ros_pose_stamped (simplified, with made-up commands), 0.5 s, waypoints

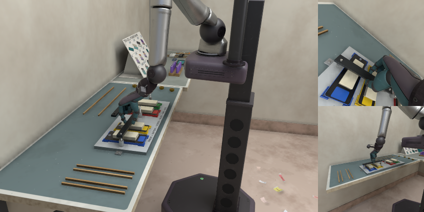R 320 353 73, 0 0 -100, 99 11 0, 10, tips 15 28 124, 15 62 126, 7 45 62, -10 43 56, -22 42 50. Base. Camera -136 1280 573, 30 -87 -39, -94 -33 1
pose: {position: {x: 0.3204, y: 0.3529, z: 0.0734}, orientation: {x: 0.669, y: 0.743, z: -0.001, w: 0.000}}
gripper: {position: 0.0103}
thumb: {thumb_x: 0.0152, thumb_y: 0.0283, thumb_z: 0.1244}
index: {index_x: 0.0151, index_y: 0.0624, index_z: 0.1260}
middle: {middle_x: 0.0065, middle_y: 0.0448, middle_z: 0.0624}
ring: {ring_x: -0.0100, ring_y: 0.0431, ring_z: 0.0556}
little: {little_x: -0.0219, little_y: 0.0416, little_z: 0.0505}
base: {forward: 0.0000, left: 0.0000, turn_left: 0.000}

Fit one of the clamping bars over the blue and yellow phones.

pose: {position: {x: 0.3205, y: 0.3533, z: 0.0584}, orientation: {x: 0.668, y: 0.744, z: 0.000, w: 0.001}}
gripper: {position: 0.0000}
thumb: {thumb_x: 0.0162, thumb_y: 0.0393, thumb_z: 0.1213}
index: {index_x: 0.0172, index_y: 0.0504, index_z: 0.1222}
middle: {middle_x: 0.0065, middle_y: 0.0449, middle_z: 0.0624}
ring: {ring_x: -0.0101, ring_y: 0.0434, ring_z: 0.0555}
little: {little_x: -0.0215, little_y: 0.0416, little_z: 0.0504}
base: {forward: 0.0002, left: -0.0009, turn_left: 0.000}
